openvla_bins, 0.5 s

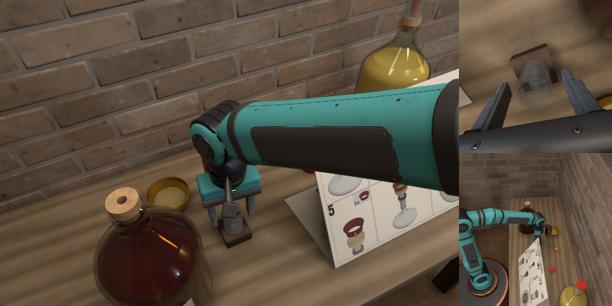R 5 127 651, 7 71 70, -96 24 -15, 66. Camera 619, -7 -71 -70

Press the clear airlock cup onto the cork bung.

128 128 128 128 128 128 84
